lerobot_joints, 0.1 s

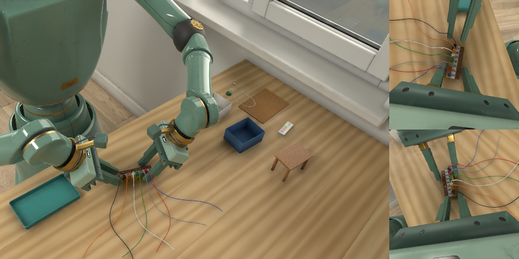R joints 49 44 -40 114 90 -81 -171, 531 -134 31, 30 57 -76, 88 -47 0, 19. L joints 85 5 -76 56 -107 93 -102, 561 -59 17, -28 -50 -82, -88 48 1, 39. Torso joints 206. Camera 938 -432 712, -40 58 -71, 75 65 12
{"right_j1.pos": 48.8, "right_j2.pos": 43.6, "right_j3.pos": -40.1, "right_j4.pos": 113.9, "right_j5.pos": 90.2, "right_j6.pos": -81.1, "right_j7.pos": -171.5, "right_grip.pos": 17, "left_j1.pos": 84.9, "left_j2.pos": 5.4, "left_j3.pos": -75.8, "left_j4.pos": 56.1, "left_j5.pos": -107.4, "left_j6.pos": 93.4, "left_j7.pos": -101.7, "left_grip.pos": 36, "t1.pos": 206.1}

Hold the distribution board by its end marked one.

{"right_j1.pos": 48.8, "right_j2.pos": 43.6, "right_j3.pos": -40.1, "right_j4.pos": 114.0, "right_j5.pos": 90.2, "right_j6.pos": -81.1, "right_j7.pos": -171.4, "right_grip.pos": 17, "left_j1.pos": 84.9, "left_j2.pos": 5.5, "left_j3.pos": -75.7, "left_j4.pos": 56.5, "left_j5.pos": -107.5, "left_j6.pos": 93.3, "left_j7.pos": -101.3, "left_grip.pos": 36, "t1.pos": 206.0}
